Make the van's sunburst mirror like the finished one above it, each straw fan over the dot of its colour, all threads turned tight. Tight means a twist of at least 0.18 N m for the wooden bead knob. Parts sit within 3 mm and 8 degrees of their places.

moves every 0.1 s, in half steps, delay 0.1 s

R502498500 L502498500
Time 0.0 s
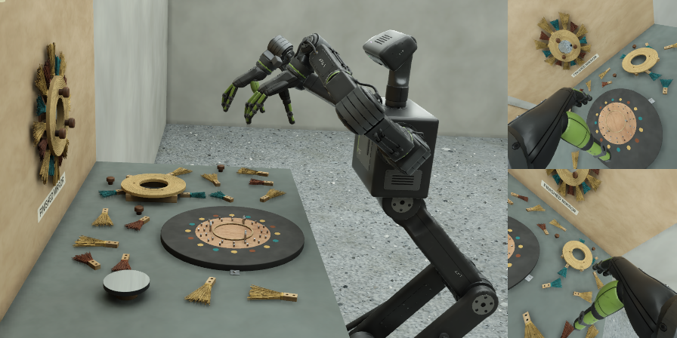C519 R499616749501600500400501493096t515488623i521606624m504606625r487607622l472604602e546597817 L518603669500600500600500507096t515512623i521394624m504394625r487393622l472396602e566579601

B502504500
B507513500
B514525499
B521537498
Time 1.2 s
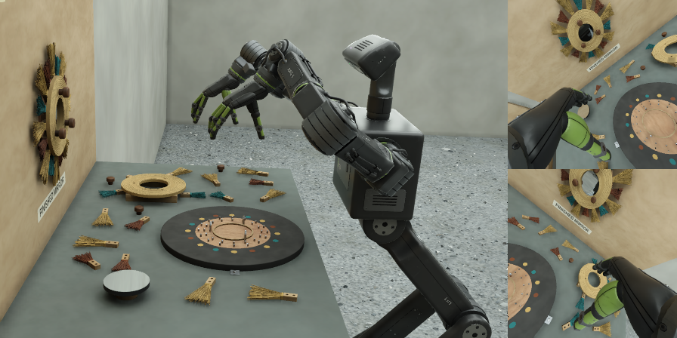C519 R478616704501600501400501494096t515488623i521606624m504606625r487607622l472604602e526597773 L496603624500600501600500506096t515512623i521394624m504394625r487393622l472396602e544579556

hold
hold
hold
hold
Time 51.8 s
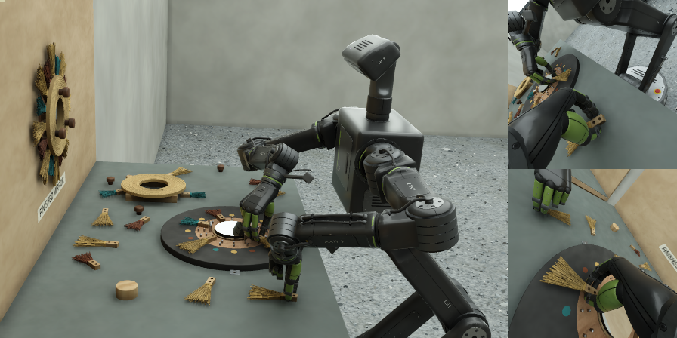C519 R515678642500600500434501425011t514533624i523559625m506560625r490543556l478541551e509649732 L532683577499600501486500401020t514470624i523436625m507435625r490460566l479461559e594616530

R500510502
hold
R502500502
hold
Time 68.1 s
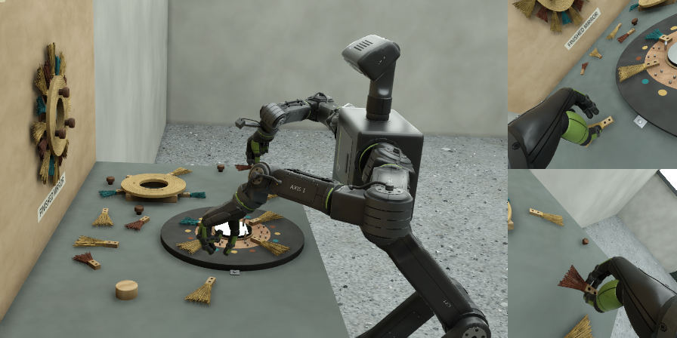C519 R507666757501600501455500589011t515534624i524560625m506560625r490542556l478542551e562623795 L491662589499600500597501476020t515470624i524435625m507435625r490460566l479461560e572612531

R450498431500432502500 L504492501
R454498432500432502500
R458498432500434502500
R464498433500434502500
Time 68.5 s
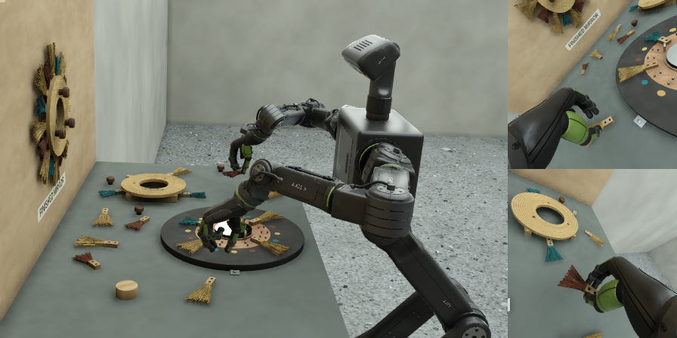C519 R497666742500600501418499557011t515534624i524560625m506560625r490542556l478542551e556628793 L491661589500600500597500476020t515470624i524435625m507435625r490460566l479461560e572612531

R472498434500432500500
R478498435498432500500
R484498435498434502500
R492498436498434502500
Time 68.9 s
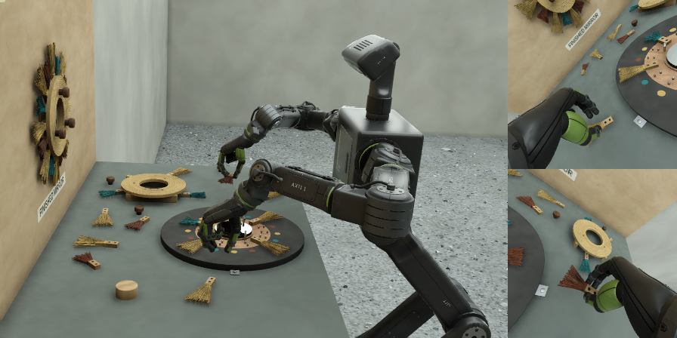C519 R491666728500600501401500510011t515534624i524560625m506560625r490542556l478542551e553630791 L491662589500600500597500476020t515470624i524435625m507435625r490460566l479461560e572612531

R500500436500432502500
R506498436500432502500
R514498435498434500500t500516494r500501500
R520498436498434500500
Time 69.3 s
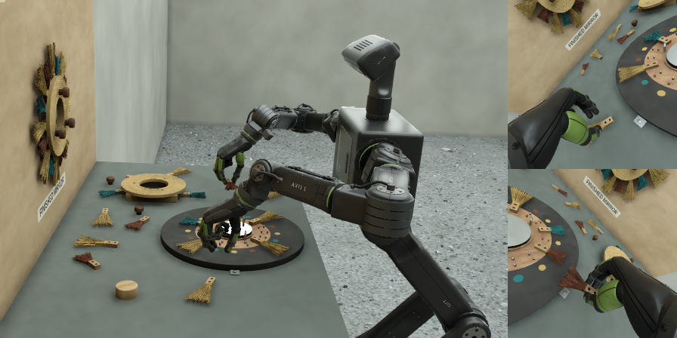C519 R492666713499600500408499461011t515534624i524560625m506560625r490542556l478542551e549632790 L491662589500600500597500476020t515470624i524435625m507435625r490460566l479461560e572612531

R526500437500432500500
R532500440500434500500
R537498444500440500500
R537498450500446500500
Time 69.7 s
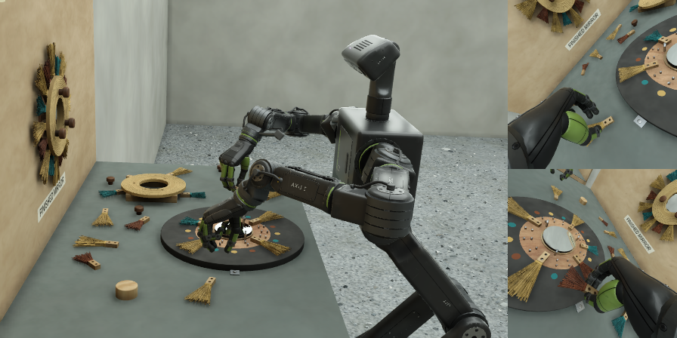C519 R498666700500600500437500423011t514534624i524560625m506560625r490543556l478542551e544635786 L491662589500600500597500476020t515470624i524435625m507435625r490460566l479461560e572612531

R541498449500444500500
R550498444500438500500
R558498441500436500500
R562498439500434500500
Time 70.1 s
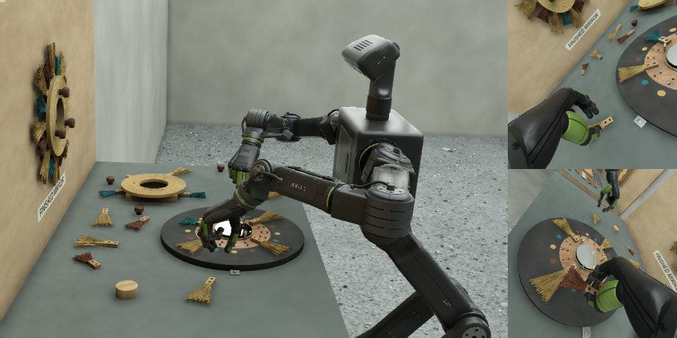C519 R508666688500600500477500403011t514534624i524560625m506560625r490543556l478542551e535639779 L491662589500600500597500476020t515470624i524435625m507435625r490460566l479461560e572612531

R566500440500432500500
R568500440500434500500
R561498447500442500500
R554498455500450500500
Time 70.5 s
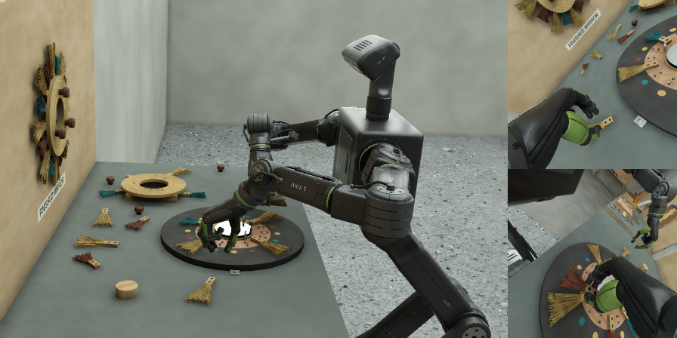C519 R522666675500600500524500403011t514534624i524560625m506560625r490543556l478542551e523644766 L491662589500600500597500476020t515470624i524435625m507435625r490460566l479461560e572612531

R540500469500464500500
R527502481500478500500
R513502492498490498500
hold
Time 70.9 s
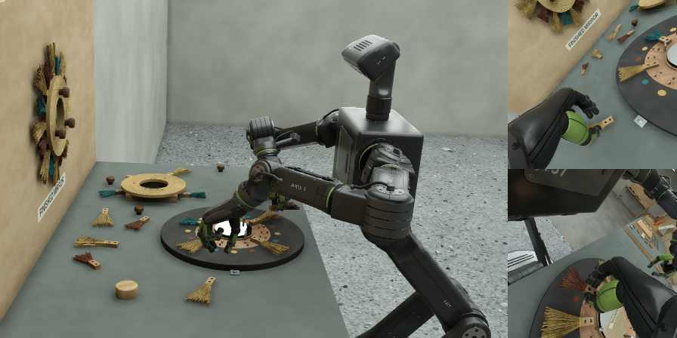C519 R528666670500600500543500410011t514534624i524560625m506560625r490543556l478542551e519646759 L491662588500600500597500476020t515470624i524435625m507435625r490460566l479461560e572612531

R502498502
hold
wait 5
R504498502
R506498501 L503496504
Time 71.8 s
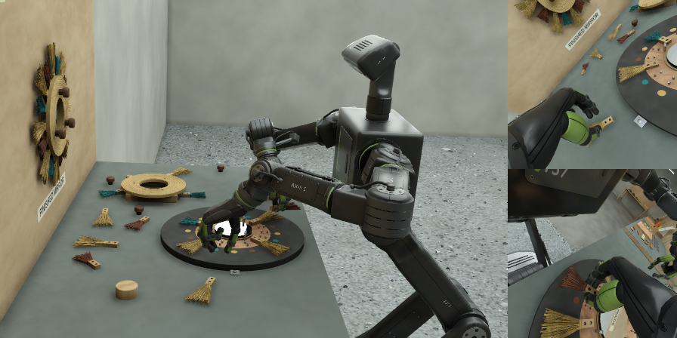C519 R528666670501600500543499410011t514534624i524560625m506560625r490543556l478542551e519646759 L491662588500600501597500476020t515470624i524435625m507435625r490460566l479461560e572612531

R506500501
hold
hold
hold
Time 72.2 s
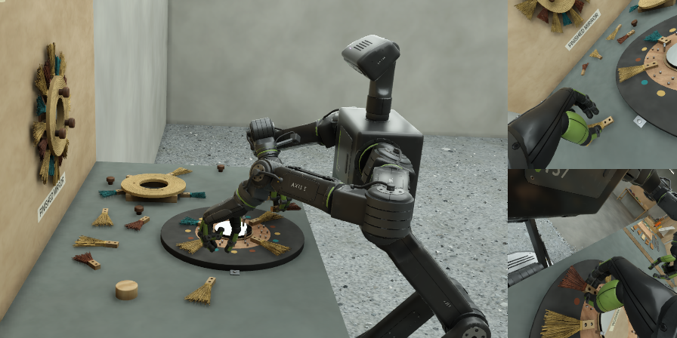C519 R528666670501600499543499409011t514534624i524560625m506560625r490543556l478542551e519646759 L491661589500600500597500476020t515470624i524435625m507435625r490460566l479461560e572612531

B503500500
Rt502516495 B512501500
R500498502 B524503501
B529504501
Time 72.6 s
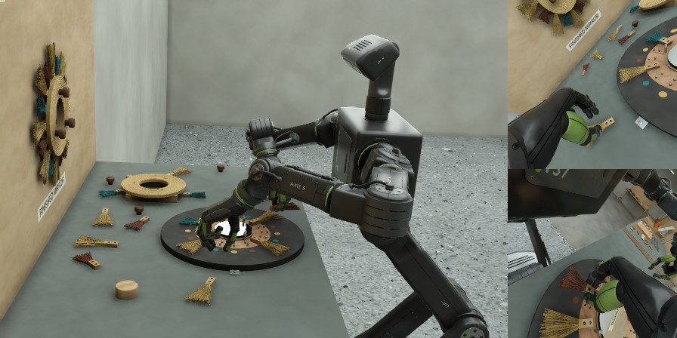C519 R525666669500600499543499410011t515534624i524560625m506560625r490543556l478542551e514646758 L488661588499600500597501476020t515470624i524435625m507435625r490460566l479461560e567612530

B524503501
B512501500
hold
hold
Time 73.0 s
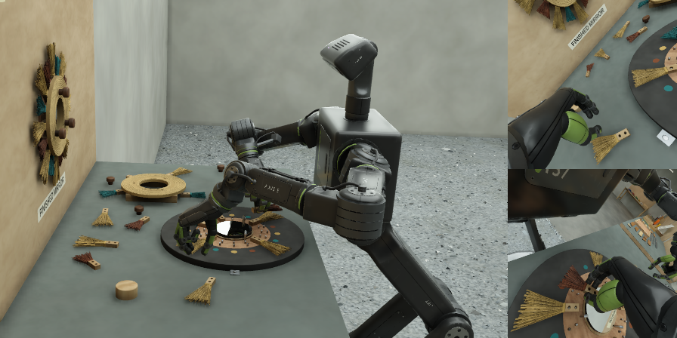C519 R516667667502600500543499410011t515534624i524560625m506560625r490543556l478542551e507646757 L479662586500600501597500476020t515470624i524435625m507435625r490460566l479461560e561612529

hold
hold
hold
hold
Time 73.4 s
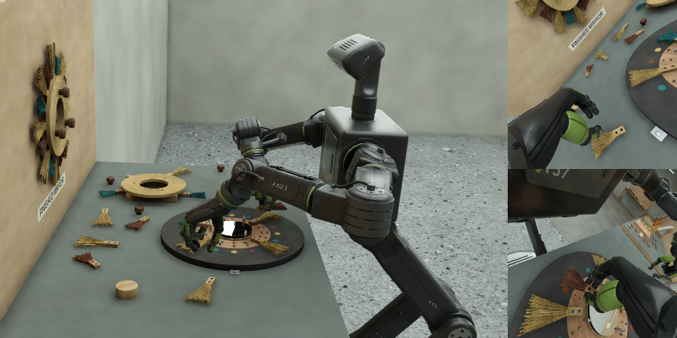C519 R517666667501600499543499410011t515534624i524560625m506560625r490543556l478542551e508646757 L480661587500600500597500476020t515470624i524435625m507435625r490460566l479461560e561612529

hold
hold
hold
R502496502
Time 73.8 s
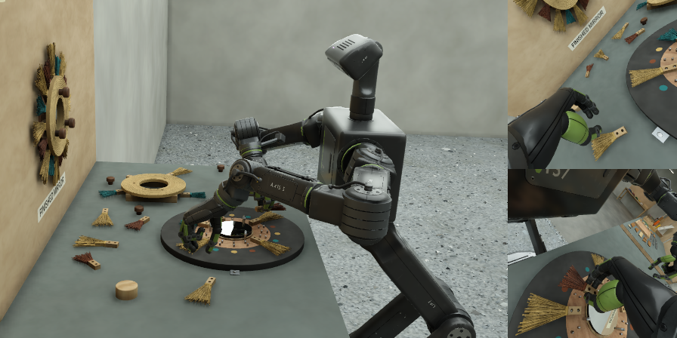C519 R517666667501600499543499410011t515534624i524560625m506560625r490543556l478542551e508646757 L480661587500600500597500476020t515470624i524435625m507435625r490460566l479461560e561612529

R502494502
hold
R504502503500498500500 L502498502
R504526503
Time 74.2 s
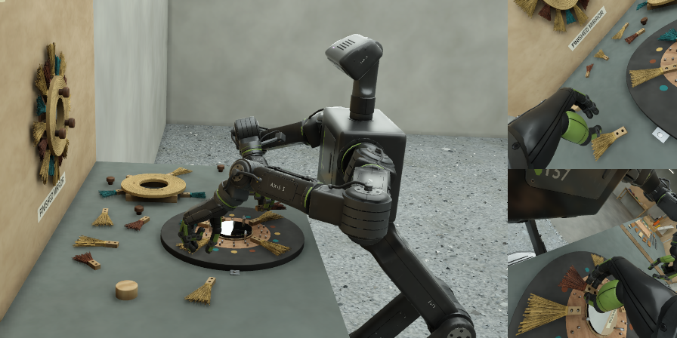C519 R517666667501600500543499410011t515534624i524560625m506560625r490543556l478542551e507646757 L480662587500600501597500476020t515470624i524435625m507435625r490460566l479461560e561612529

R504548503
R503548504
R501532504
R502518502
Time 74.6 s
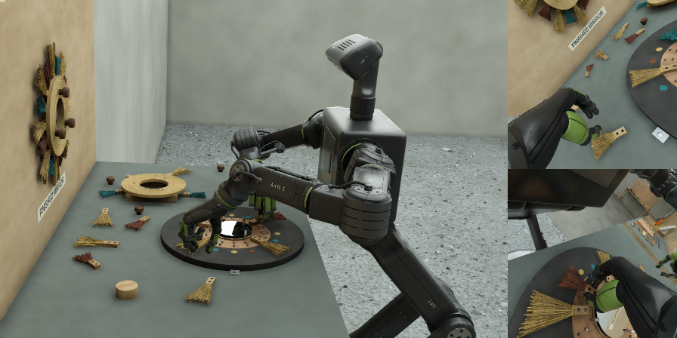C519 R518675668501600500544499410011t515534624i524560625m506560625r490543556l478542551e511650758 L480662587500600500597500476020t515470624i524435625m507435625r490460566l479461560e561612529

R502508500
hold
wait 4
R499498504
R497496506
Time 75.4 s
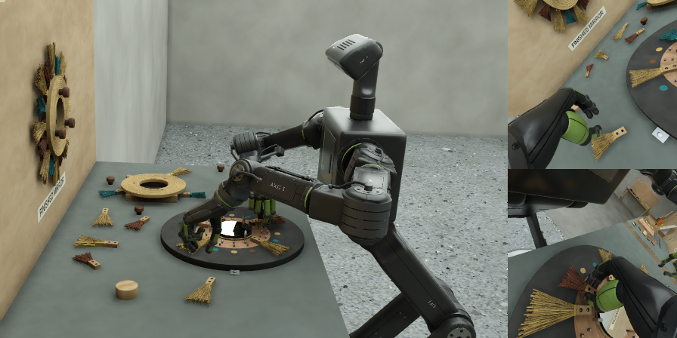C519 R518676668501600500544499410011t515534624i524560625m506560625r490543556l478542551e511651759 L480662587500600500597500476020t515470624i524435625m507435625r490460566l479461560e561612529

hold
hold
hold
R502500502
R506502503502500502500
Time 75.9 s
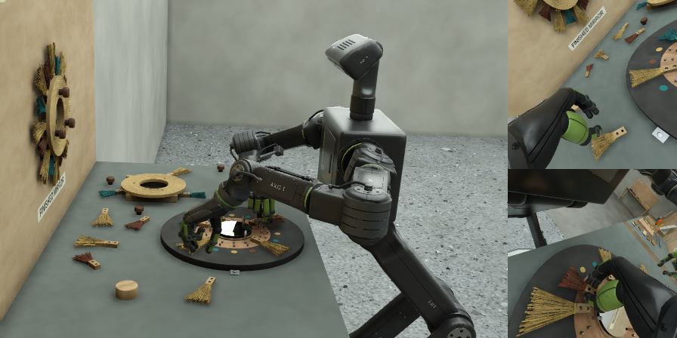C519 R517676668501600500543499410011t515534624i524560625m506560625r490543556l478542551e512651759 L480662587500600501597500476020t515470624i524435625m507435625r490460566l479461560e561612529

R506504503
R506504503
R504506503500498500500
R502508502
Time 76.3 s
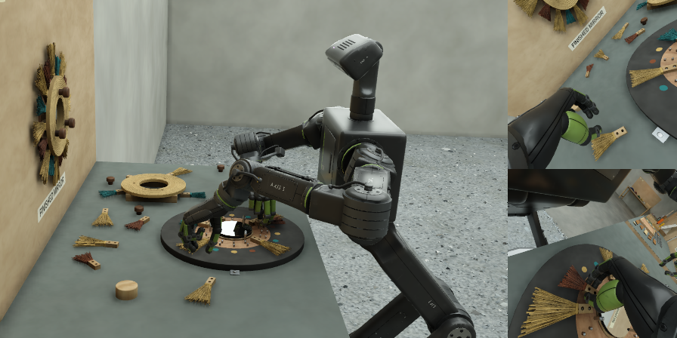C519 R518678668500600501544500410011t515534624i524560625m506560625r490543556l478542551e512651759 L480662587500600501597500476020t515470624i524435625m507435625r490460566l479461560e561612529

R502510500
R502510502
R500496502
hold
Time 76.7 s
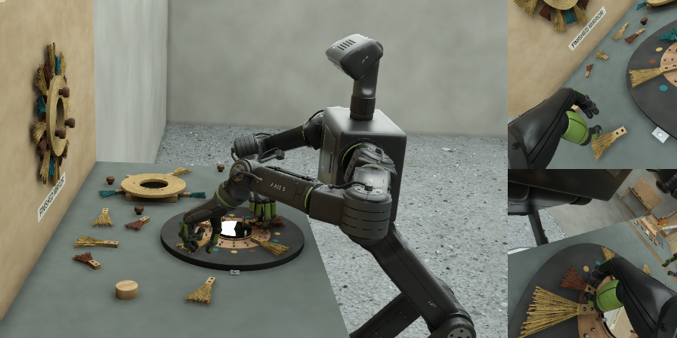C519 R518678668500600501544500410011t515534624i524560625m506560625r490543556l478542551e512652759 L480662587500600501597500476020t515470624i524435625m507435625r490460566l479461560e561612529

hold
hold
hold
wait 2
R501500504
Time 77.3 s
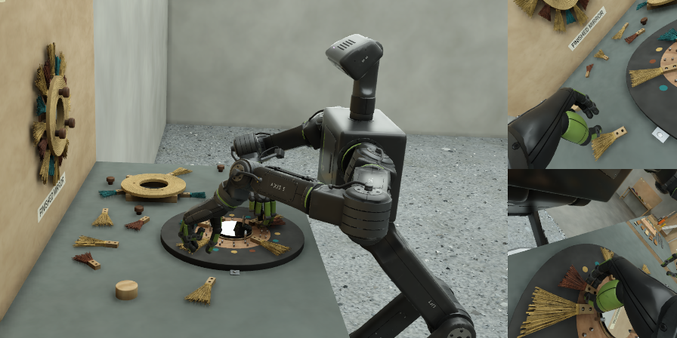C519 R518678668500600501544500410011t515534624i524560625m506560625r490543556l478542551e512651759 L480662587500600501597500476020t515470624i524435625m507435625r490460566l479461560e561612529

R501502506
R499502504
R497502504
hold
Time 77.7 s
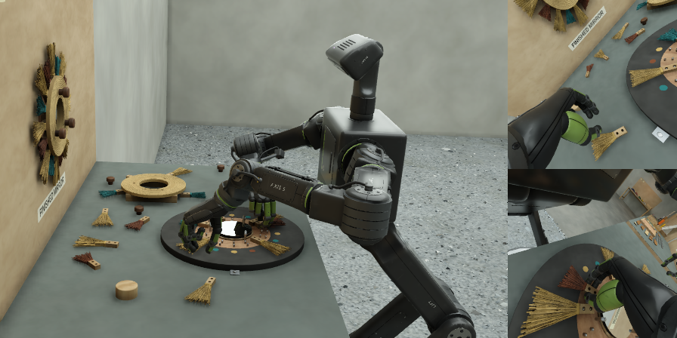C519 R518679668500600500544500410011t515534624i524560625m506560625r490543556l478542551e512652759 L480661586500600501597501476020t515470624i524435625m507435625r490460566l479461560e561612529

R498500502
R500500500
hold
R502500500
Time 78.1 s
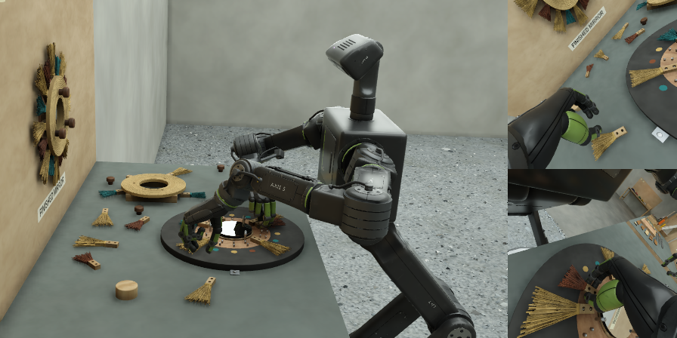C519 R518679668500600501544500410011t515534624i524560625m506560625r490543556l478542551e512652759 L480661587500600500597500476020t515470624i524435625m507435625r490460566l479461560e561612529

R504500501
R504500503
R501500504
R501500506
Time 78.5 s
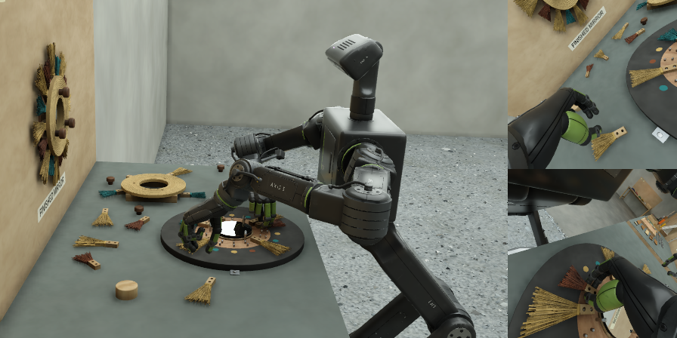C519 R518679668500600501544500410011t515534624i524560625m506560625r490543556l478542551e512652759 L480662587500600501597500476020t515470624i524435625m507435625r490460566l479461560e561612529

R501502504
R500502502
hold
R500500502
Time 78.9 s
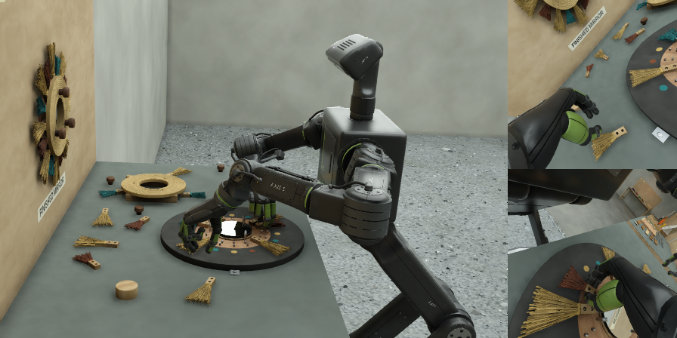C519 R518679668500600501544500410011t515534624i524560625m506560625r490543556l478542551e512652759 L480662587500600501597500476020t515470624i524435625m507435625r490460566l479461560e561612529

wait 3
R500502502
hold
hold
Rt501514496
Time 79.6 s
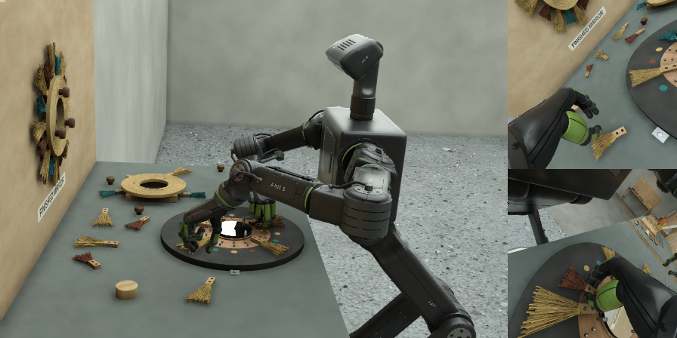C519 R518680668500600501544500410011t515534624i524560625m506560625r490543556l478542551e512652759 L480661587500600501597500476020t515470624i524435625m507435625r490460566l479461560e561612529

Rt500506498i499497499m500496498
Rt500499500i500501500m500501500
Rt500498500i500503500m500503500
Rt500497500i500503500m500503500
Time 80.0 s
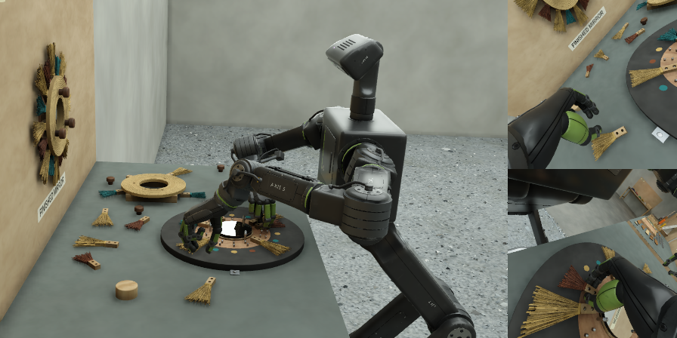C519 R518680668500600501544501410014t515532624i524562625m506562626r490543556l478542551e512652759 L480661587500600501597500476020t515470624i524435625m507435625r490460566l479461560e561612529

hold
hold
R504490503i500499500 L497498504500504500500
R504476503 L491498507500510500500
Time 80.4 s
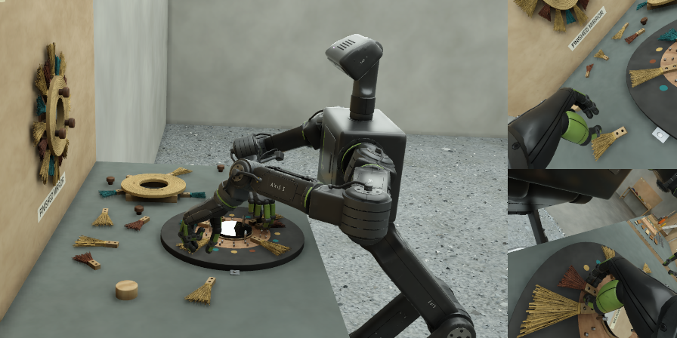C519 R518679668500600501544500410018t514530624i524564625m506564625r490543556l478542551e512652759 L480662587500600501597500475020t515470624i524435625m507435625r490460566l479461560e561612529

R496452501500504500500m500501500r500498503l500499503 L478500513500522500500
R484432500500510500500t500499500i500501500r500497504 L463502517500536500500
R464440497500522500500r500498506l501498506 L449502524500550500500
R442462496500536500500r500500504l500499503 L440502528500560500500
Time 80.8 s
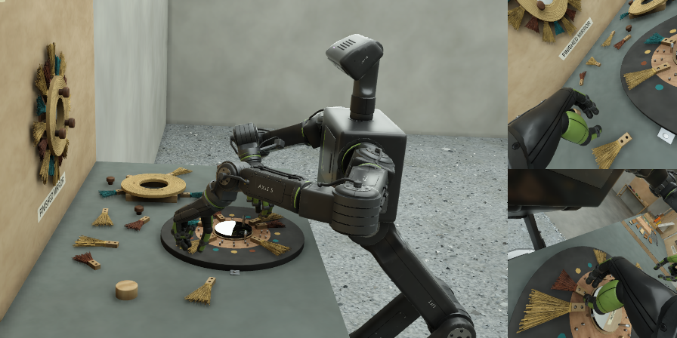C519 R514668668500600501536501407019t514530624i524563625m506564625r490540560l478540554e508646758 L472662590500600501587500451020t515470624i524435625m507435625r490460566l479461560e553611531

R420480494500548500500r500500503 L436504530498564502500
R402490493498558502500t501500500r500500502l500500502 L434504530500566502500
R394496492498564502500r500500502 L433504532500566502500
R394498492500564502500r500500502 L433502532500566502500
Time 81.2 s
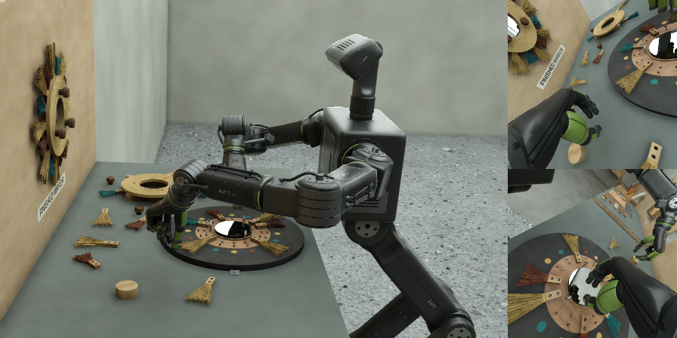C519 R493666666500600500496500400020t515530624i524564625m506564625r490540564l478540557e507644758 L457664597500600500555500416020t515470624i524435625m507435625r490460566l479461560e535612539

R394498490500564500500r500500502l500500502 L434502530500566502500e404512572
R392498490500564502500 L434504530500566502500
R392498490500566502500 L440502526500560502500
R394498490500566502500 L450502524500550502500
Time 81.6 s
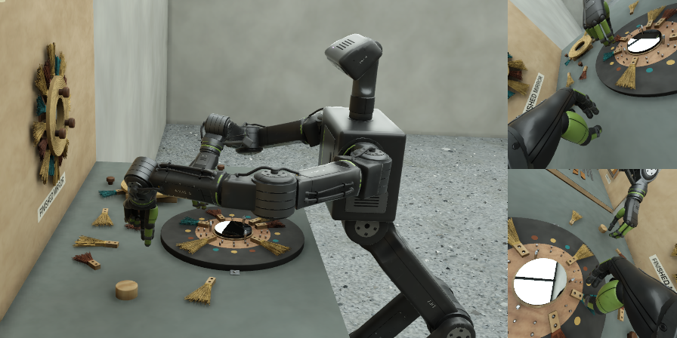C519 R470666664501600501450501413020t515529624i524564625m506564625r490540566l478540559e503642752 L443665603500600500510500401020t515470624i524435625m507435625r490460566l479461560e514615558

R394496490500564502500l501499501 L464500515500536502500
R394496490500564502500 L479500509498522502500
R395498488500564502500 L492498503498512500500
R395498488502564502500 L500498500500504500500
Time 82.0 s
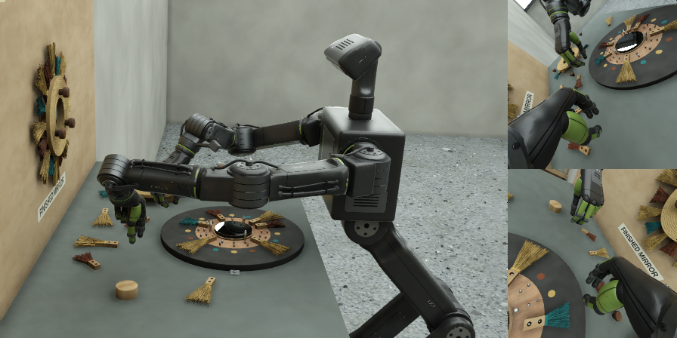C519 R446665663501600500416501446020t515529624i524564625m506564625r490540566l479539560e498640741 L437665606500600500490500400020t515470624i524435625m507435625r490460566l479461560e505616572

R405498490502560502500
R418498491500550502500 L502498498
R442502494500536502500
R464508497502524502500
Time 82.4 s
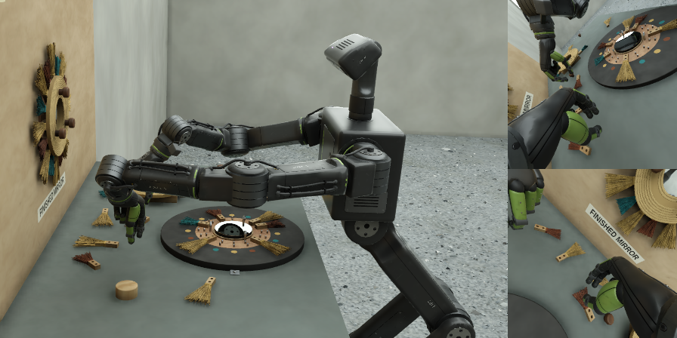C519 R428666661501600500402501480020t515529624i524564625m506564625r490540566l479539560e493637727 L437665605500600501490501400020t515470624i524435625m507435625r490460566l479461560e505616572

R484506500502512502500
R496502501
hold
hold
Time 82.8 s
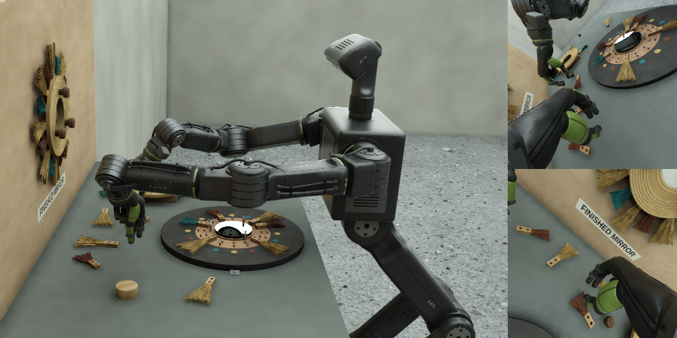C519 R426667661501600501401501486020t515529624i524564625m506564625r490540566l479539560e493637725 L437665606500600500490500400020t515470624i524435625m507435625r490460566l479461560e505616572

hold
B503495500
B510484500
L501498506 B519471501
B526460501
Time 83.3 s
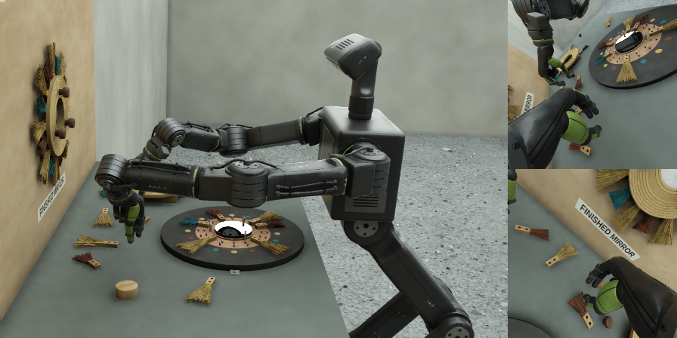C519 R424666663500600501401500485020t515529624i524564625m506564625r490540566l479539560e488637731 L435665608499600501491501400020t515470624i524435625m507435625r490460566l479461560e501616578

B529454501
B528455500
B525461501
B518471501
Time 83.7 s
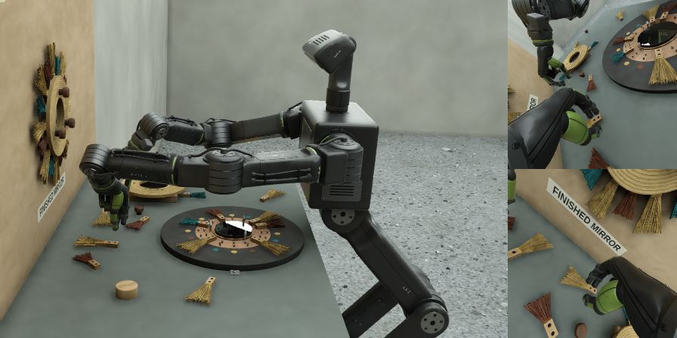C519 R407668685501600500401501485020t515529624i524564625m506564625r490540566l479539560e475637749 L419666630500600500491500400020t515470624i524435625m507435625r490460566l479461560e488616596

B509485501
hold
hold
hold
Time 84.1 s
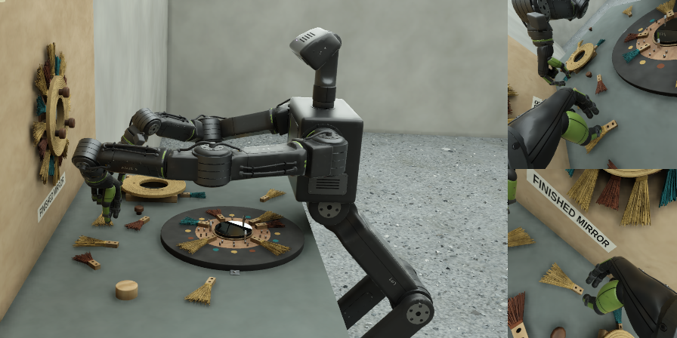C519 R406667688501600500401501485020t515529624i524564625m506564625r490540566l479539560e472637752 L417665633500600500491500400020t515470624i524435625m507435625r490460566l479461560e486616598

hold
hold
R499500506
Re498494500
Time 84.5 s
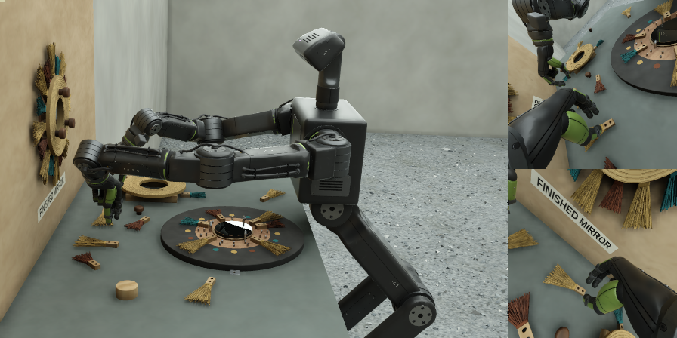C519 R405667687501600501401501485020t515529624i524564625m506564625r490540566l479539560e473637752 L417665633500600500491500400020t515470624i524435625m507435625r490460566l479461560e485616599

hold
hold
hold
R500494502
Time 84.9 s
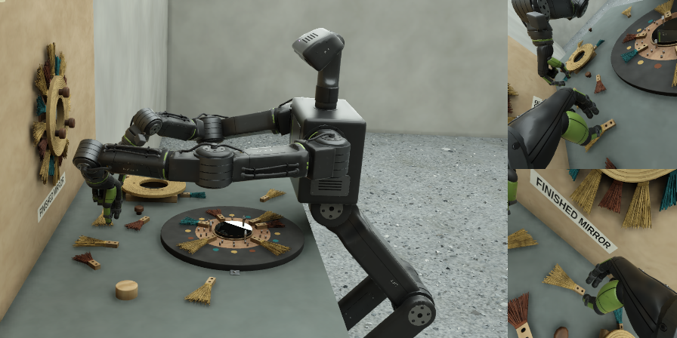C519 R406667687501600501401501485020t515529624i524564625m506564625r490540566l479539560e472636752 L417665632500600500491500400020t515470624i524435625m507435625r490460566l479461560e486616599

R498490502 L501500504
R494490501
R490498501 L504500503
R488514500 L502510502
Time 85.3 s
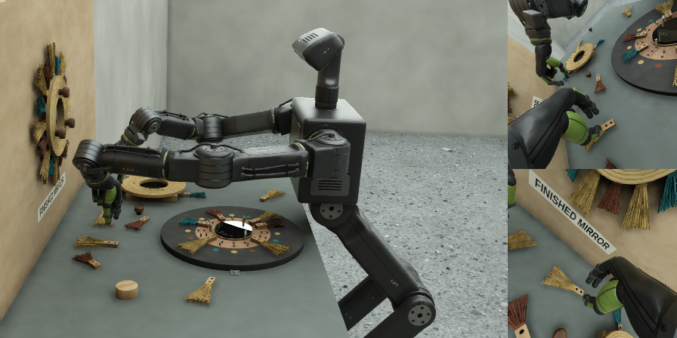C519 R404666687501600501401501485020t515529624i524564625m506564625r490540566l479539560e472635751 L417666633500600500491500400020t515470624i524435625m507435625r490460566l479461560e485617599

R490532501 L502524502500502500500
R492550503 L501540504
R495558503 L501552504
R500546502 L504546503
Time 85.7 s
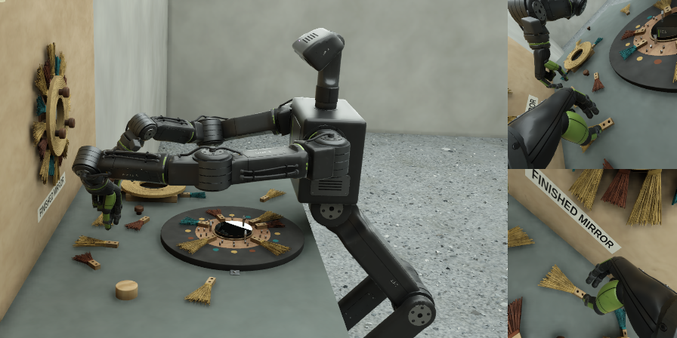C519 R402674687501600501401501485020t515529624i524564625m506564625r490540566l479539560e473640750 L417673633500600501490501401020t515470624i524435625m507435625r490460566l479461560e485621601

R502530500 L504530501
R502514500 L504514501
R502508502 L504506503
R502500502 L504500503
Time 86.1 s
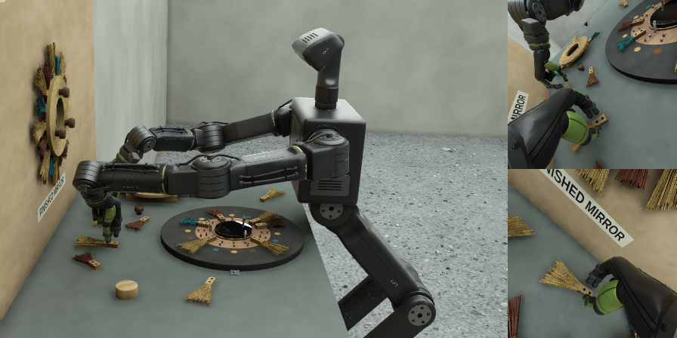C519 R402681687501600501401501485020t515529624i524564625m506564625r490540566l479539560e474642750 L417679633500600501490501400020t515470624i524435625m507435625r490460566l479461560e485624602

hold
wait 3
L503500505
L503504508
L503510508
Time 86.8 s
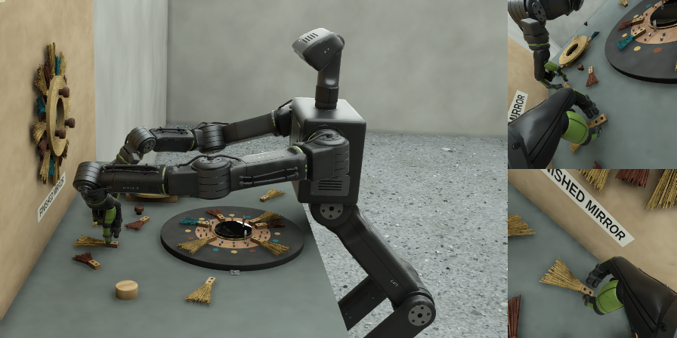C519 R402681687501600501401501485020t515529624i524564625m506564625r490540566l479539560e474642750 L417680633500600501490501400020t515470624i524435625m507435625r490460566l479461560e485624602

L503512505498498502500
L504512501
L504510501500500500500
L502506500
